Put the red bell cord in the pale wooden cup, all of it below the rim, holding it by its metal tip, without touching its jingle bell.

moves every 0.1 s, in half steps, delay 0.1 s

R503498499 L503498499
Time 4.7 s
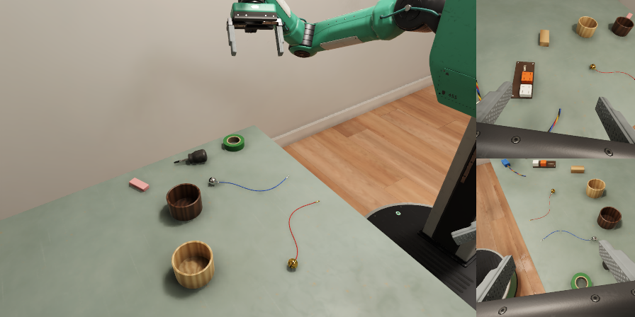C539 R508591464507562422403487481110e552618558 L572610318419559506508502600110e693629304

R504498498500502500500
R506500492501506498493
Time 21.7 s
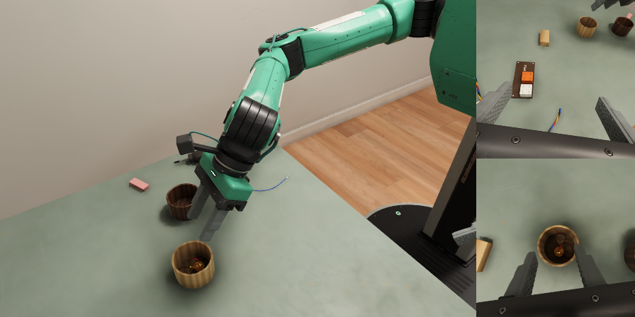C539 R477626357452584474452500588049e522592463 L572610318419559506508501600110e693628304

R523472513
R512488508
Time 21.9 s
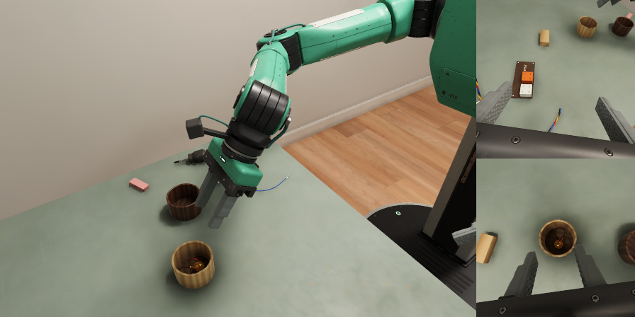C539 R481621359452584474452500588049e521590465 L572610318419559506508501600110e693628304

hold
hold
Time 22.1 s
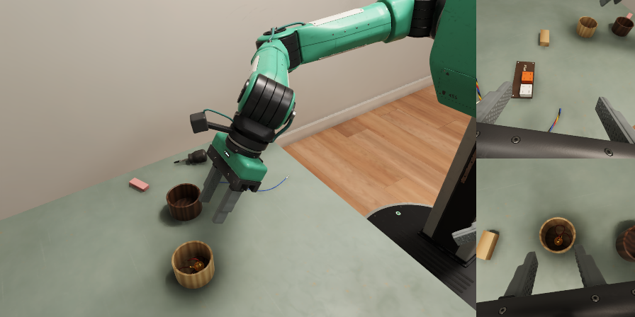C539 R482620360453584474452500588049e521590466 L572610318419559506508501600110e693628304

hold
hold
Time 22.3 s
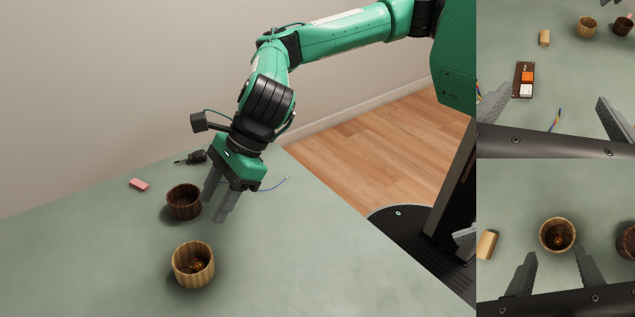C539 R482620360453584474452500588049e521590466 L572610318419559506508501600110e693628304

hold
hold
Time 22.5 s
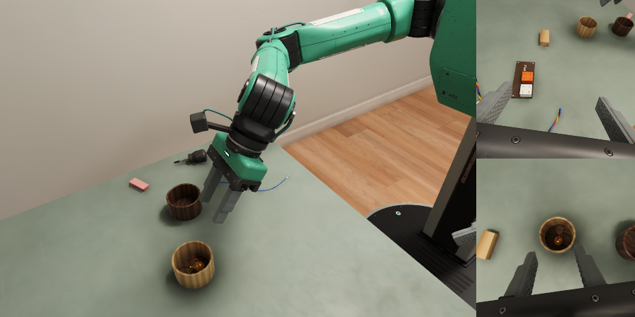C539 R482620360453584474452500588049e521590466 L572610318419559506508501600110e693628304

hold
hold
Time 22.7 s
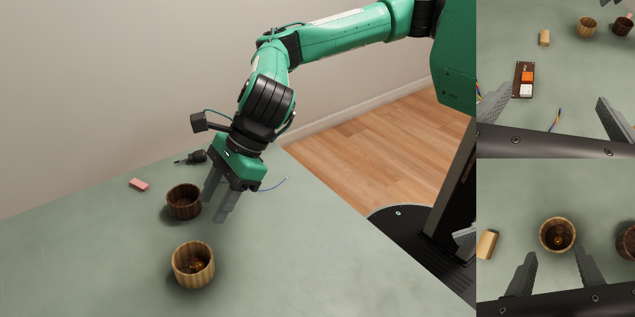C539 R482620360453584474452500588049e521590466 L572610318419559506508501600110e693628304

hold
hold
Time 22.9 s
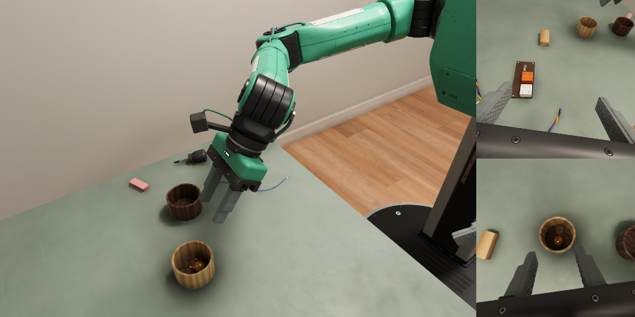C539 R482620360453584474452500588049e521590466 L572610318419559506508501600110e693628304

done
